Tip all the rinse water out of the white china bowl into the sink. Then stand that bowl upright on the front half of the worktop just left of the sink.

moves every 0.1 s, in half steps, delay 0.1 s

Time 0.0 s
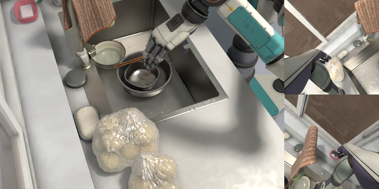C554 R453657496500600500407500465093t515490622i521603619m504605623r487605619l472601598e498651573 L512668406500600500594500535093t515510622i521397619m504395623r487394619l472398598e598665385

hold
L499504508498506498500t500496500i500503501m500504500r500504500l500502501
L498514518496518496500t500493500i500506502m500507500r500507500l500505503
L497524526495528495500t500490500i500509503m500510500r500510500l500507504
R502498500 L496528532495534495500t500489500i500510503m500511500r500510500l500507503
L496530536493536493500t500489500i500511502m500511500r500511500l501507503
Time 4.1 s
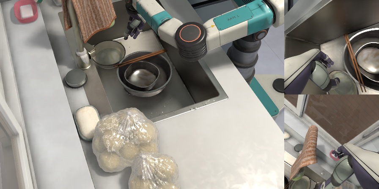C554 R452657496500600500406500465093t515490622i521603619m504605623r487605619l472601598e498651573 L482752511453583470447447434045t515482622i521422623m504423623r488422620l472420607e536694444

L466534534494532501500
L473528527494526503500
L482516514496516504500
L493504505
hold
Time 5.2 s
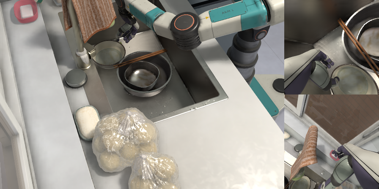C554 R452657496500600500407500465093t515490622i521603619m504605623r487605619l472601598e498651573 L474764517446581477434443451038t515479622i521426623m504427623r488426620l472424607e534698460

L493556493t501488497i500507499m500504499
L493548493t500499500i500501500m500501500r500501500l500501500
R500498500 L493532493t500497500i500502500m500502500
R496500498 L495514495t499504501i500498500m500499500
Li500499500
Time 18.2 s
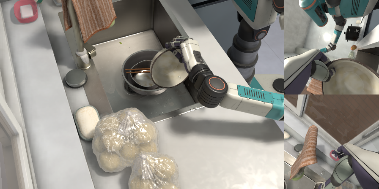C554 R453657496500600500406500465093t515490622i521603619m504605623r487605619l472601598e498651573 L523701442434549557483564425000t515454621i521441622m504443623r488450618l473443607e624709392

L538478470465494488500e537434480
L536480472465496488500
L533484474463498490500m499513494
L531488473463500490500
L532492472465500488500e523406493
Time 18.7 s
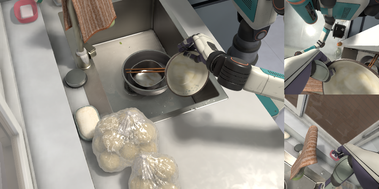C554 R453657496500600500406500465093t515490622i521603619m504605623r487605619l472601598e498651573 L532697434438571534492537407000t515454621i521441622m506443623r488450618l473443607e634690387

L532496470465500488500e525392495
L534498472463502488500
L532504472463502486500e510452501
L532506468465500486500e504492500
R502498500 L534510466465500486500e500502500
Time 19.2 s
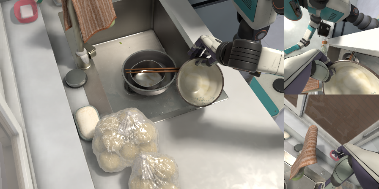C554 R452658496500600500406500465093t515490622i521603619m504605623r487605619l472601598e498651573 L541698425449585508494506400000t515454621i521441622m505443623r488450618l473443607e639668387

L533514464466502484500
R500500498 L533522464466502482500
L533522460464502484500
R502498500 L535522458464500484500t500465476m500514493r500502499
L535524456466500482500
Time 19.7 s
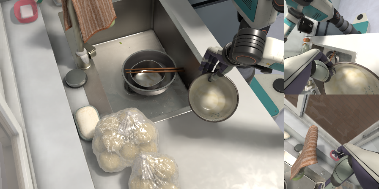C554 R453657496500600500407500464093t515490622i521603619m504605623r487605619l472601598e498651573 L550704413462590480491475404000t515455621i521442622m505443623r488451617l473443607e640668387

L538526452466502482500
L538526448466502484500
L538526448466502484500m498513494
L539530444466502482500
L530540453474502485500
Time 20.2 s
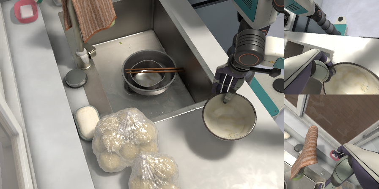C554 R453657496500600500407500465093t515490622i521603619m504605623r487605619l472601598e498651573 L561711398476585453484448416000t515455621i521442622m505443623r488452617l473443607e643660389

L513550477487500494500m501515492
L500552496
L498540500498500500500
L500522500m500514493
L502508502
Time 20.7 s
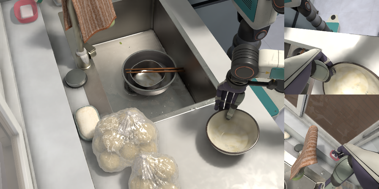C554 R453658496500600500406500465093t515490622i521603619m504605623r487605619l472601598e498651573 L563724393480581445481442421000t515455621i521442622m505443622r488452617l473443607e643660388

hold
hold
hold
Lt499480490i499514495m500507497
Lt500501500i500501500m501500500r500501500
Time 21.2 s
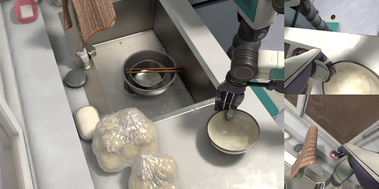C554 R452658496500600500406500465093t515490622i521603619m504605623r487605619l472601598e498651573 L563724393480581445481442421000t515455621i521442622m505443622r488452617l473443607e642660388

L502498500i500499500m500499500r500499500l500499500
Lr500498500
Lt499499499i499500500m500498500l500498500
R500498502 Lt499500499i500499500m500498500r500498500l500498500
Lt499504499i500496500m500495500r500494501l500495500
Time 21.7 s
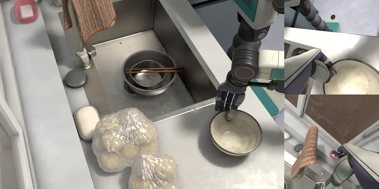C554 R453657496500600500407500464093t515490622i521603619m504605623r487605619l472601598e498651573 L564724393480581445481442421003t516458622i521439622m505442622r488450617l473442608e643660389

Lt499513499i501490500m500492500r499488502l500493500
Lt499517500i500488500m499489500r500489501l500491500
Lt500515500i500488500m499488500r500488501l500488500
Lt500512500i500490500m499488500r500488501l500490500
Lt500510500i500490500m500489500r500487501l501491499
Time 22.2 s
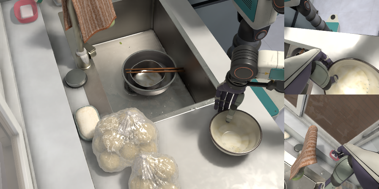C554 R452657496500600500406500465093t515490622i521603619m504605623r487605619l472601598e498651573 L563724393480581445481442421034t515475621i521425623m504428622r488435618l473429608e642661388

Lt500511501i500489500m500489500r500486501l500489498
Lt500510501i500490500m500490500r500486500l500490498
Li500494500m500494500l499492498
Li500499500m500498500
Li500502500m500501500
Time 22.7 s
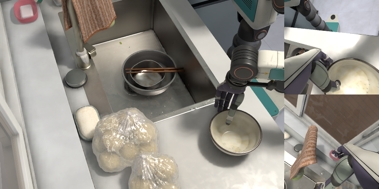C554 R452657496500600500406500465093t515490622i521603619m504605623r487605619l472601598e498651573 L563724393480581445481442421062t515489622i521411623m504413623r488416619l472414605e642661388

Li500503500m500502500
L502498500
Li500502500
L502496502
L502494502
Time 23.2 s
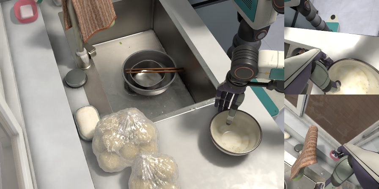C554 R453657496500600500407500465093t515490622i521603619m504605623r487605619l472601598e498651573 L563724393480581445481442421060t515490622i521415623m504415623r488415619l472414605e643660388

L503484506
L505466511
L506444515
L508424517
L512410516
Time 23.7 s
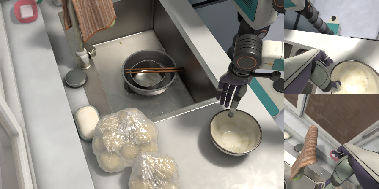C554 R452657496500600500406500465093t515490622i521603619m504605623r487605619l472601598e498651573 L564715395480581445481442421060t515490622i521415623m504415623r488415619l472414605e643658389

L517402512e511470511
L517410510
L513426508
L507452505
L502480502
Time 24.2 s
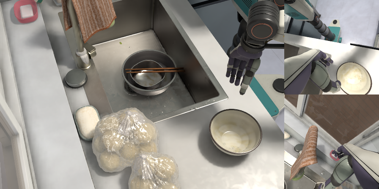C554 R453657496500600500407500464093t515490622i521603619m504605623r487605619l472601598e498651573 L568692398480581445481442421060t515490622i521415623m504415623r488415619l472414605e646651392

L500496500
hold
hold
Lt500501500i500499500
Lt500505501i500494500m500497501r500505500l500501500
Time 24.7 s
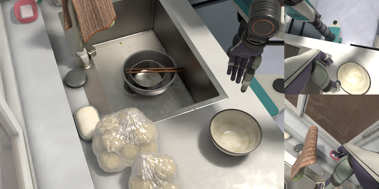C554 R453657496500600500406500465093t515490622i521603619m504605623r487605619l472601598e498651573 L568690399480581445481442421060t515490622i521415623m504415623r488415619l472414605e646650392

Lt500512501i501488498m501490501r500524494l502514502
Lt500517500i502485497m502484501r502541480l505533496
Lt501515499i502487497m502484500r503543466l507545479
Lr505527471l508537469
Lm501495499r503510481l506520471
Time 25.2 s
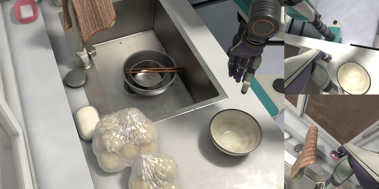C554 R453657496500600500406500465093t515490622i521603619m504605623r487605619l472601598e498651573 L568691399480581445481442421093t515508623i523398620m506398624r491461594l477455595e646650392

Lr500503495l503505486
Lr500501497l501501494
Lr500502495l501501496
L498504502504498500500r500502495l501501497
L494510503508496503500
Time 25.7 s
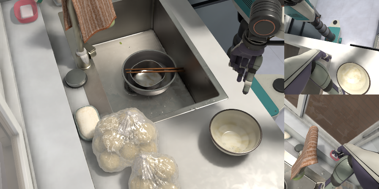C554 R453657496500600500407500464093t515490622i521603619m504605623r487605619l472601598e498651573 L568691399480581445481442421093t515510622i524396619m507395623r491468580l482467572e647650392

L491516505511494505500
L489522509515492506500e495536489
L482528514521490507500e489546487
L476532519525488507500e484552486
L471536527529488507500e482558486
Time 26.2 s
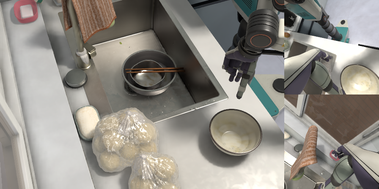C554 R452657496500600500406500465093t515490622i521603619m504605623r487605619l472601598e498651573 L564697401480588456490454412093t515510622i524396619m507395623r491468579l482468570e645657390

L462536534532490506500e472560485
L453536543532492504500e458558483
L443534554534492502500e446558483
L438530563532494500500e435550486
L435524571530498498500e425542489
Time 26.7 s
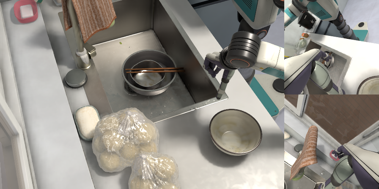C554 R453657496500600500406500465093t515490622i521603619m504605623r487605619l472601598e498651573 L551707414479596483500482402093t515510622i524396619m507395623r491468579l482468570e636674386

L435518577527500495500e418534492
L438514581523502493500e414522496
L442510584517502490500e411508500
L446506582514504488500e411496504
L452504579510504487500e412486508
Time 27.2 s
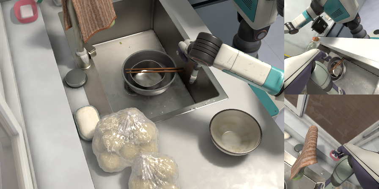C554 R453657496500600500406500465093t515490622i521603619m504605623r487605619l472601598e498651573 L533712438488599505498505400093t515510622i524396619m507395623r491468579l482468570e608681384

L459504572503504488500e420480511
L466502564499502488500e426472513
L473502555497502490500e436468515
L480502546495500489500e446468516
L484504536493500491500e458468513
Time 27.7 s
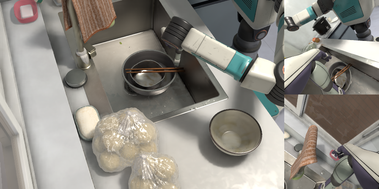C554 R453657497500600500406500465093t515490622i521603619m504605623r487605619l472601598e498651573 L525713454499600505496505400093t515510622i524396619m507395623r491468579l482468570e591675387

L489504527493500493500e466476512
L492502519495498495500e477480509
L495500511496498498500e483484508
L497500506e494488503
Le498496502
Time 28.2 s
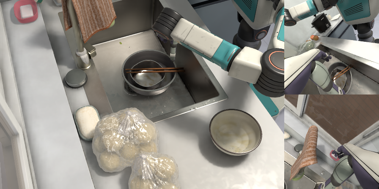C554 R453657496500600500407500464093t515490622i521603619m504605623r487605619l472601598e498651573 L522714460505600500497500400093t515510622i524396619m507395623r491468579l482468570e582669390

hold
hold
hold
L492526513t500497500i500503501m500503500
L485554524t500493500i500506502m500506500
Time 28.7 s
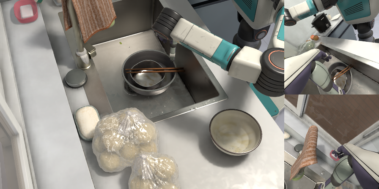C554 R453657496500600500407500465093t515490622i521603619m504605623r487605619l472601598e498651573 L522714460504600500497500400093t515510622i524396619m507395623r491468579l482468570e582668390

L482572532t500491500i500508503m500509500
L480576532t500490500i500509503m500511500e468528516
L480578534500500500500t500490500i500510502m500511500
L478576534t500489500i500511501m500511500
L478578534t499490500i500511501m500511500
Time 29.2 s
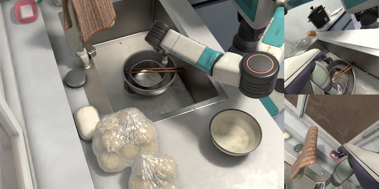C554 R453657496500600500406500465093t515490622i521603619m504605623r487605619l472601598e498651573 L516735468505600500497500400072t516496622i523410623m506410623r491468579l482468570e573676394

L480578534t499492500i500510500m500511500e465536526
L480578534t500494500i500510500m500511500e466536528
L478574534t500495500i500503500m500505500e468538530
L483562528t500494500i500504500m500504500e475534527
L489546521t500500499i500501500e481526522
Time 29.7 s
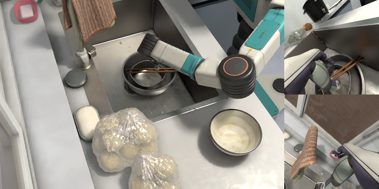C554 R453657496500600500407500464093t515490622i521603619m504605623r487605619l472601598e498651573 L510756477506600500497500400046t515484622i523423623m506424623r491468579l482468570e564687402

L493526511t501492498i500509499m500508498r500501497l501500499
Lt500503500i500502500m500501500r500500499l501500500
Lt500500501l500500501
Lt499499501
Lt501486497i500506499m500505498r500501498l500500499
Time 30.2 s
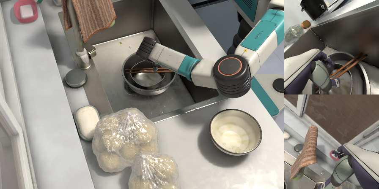C554 R453657496500600500406500465093t515490622i521603619m504605623r487605619l472601598e498651573 L509761479505600500497500400041t515483622i523427623m506427623r491468578l482468570e561690405

Lt500497500i500499500m500499500r500501500l501500500
L502510500
L506528499
L508540499
L506540501t500501500r500499500
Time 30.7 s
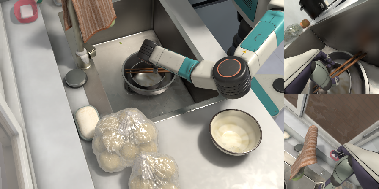C554 R452657496500600500406500465093t515490622i521603619m504605623r487605619l472601598e498651573 L510765479505600500497500400038t515478622i523426623m506426623r491469578l482468570e561692405

L504530500
L504514500
Lr500500499
hold
hold
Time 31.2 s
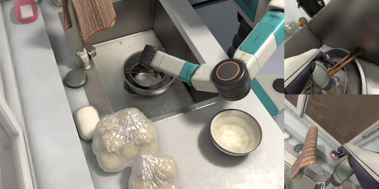C554 R453657496500600500406500465093t515490622i521603619m504605623r487605619l472601598e498651573 L510770479505600500497500400038t515479622i523426623m506426623r491468579l482468570e562696406

Lt500496500i500503500m500503500
Lt500495500i500505500m500505500
Lt500495500i500505500m500505500
Lt500495500i500505500m500505500
Lt500496500i500505500m500505500
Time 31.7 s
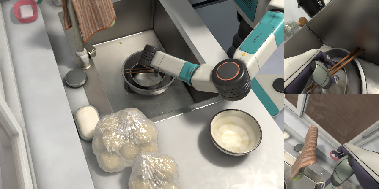C554 R452657496500600500407500465093t515490622i521603619m504605623r487605619l472601598e498651573 L510770479505600500497500400028t515474622i523431623m506431623r491468578l482468570e562696406

Lt500496500i500505500m500505500
Lt500496500i500505500m500505500
Lt500495500i500506499m500505500
Lt500495500i500505499m500505500
Lt500495500i500504499m500505500
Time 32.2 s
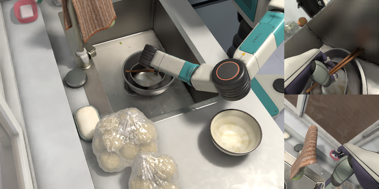C554 R453657496500600500406500465093t515490622i521603619m504605623r487605619l472601598e498651573 L510770480505600500497500400014t515467622i524439622m506439623r491468578l482468570e562696406

Lt500495500i500501500m500505500
Lt500498499i500497501m500501500
Lt500494497i500499500m500503498r500501498l500500499
Lt501491496i499502499m499504497r500501496l501501496
Lt501491497i499504499m499505498r500501496l502501496
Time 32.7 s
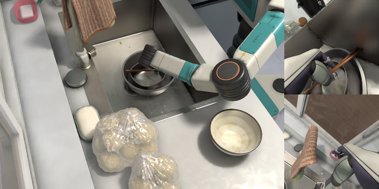C554 R453657496500600500406500465093t515490622i521603619m504605623r487605619l472601598e498651573 L510770479505600500497500400007t515463621i524439622m506443623r491469578l482468569e562696406

Lr500501496l502500496
Lt500497499r500501496l502500496
Lr500501496l501501496
Lr500501496l500501496
Lr500501496l500501496
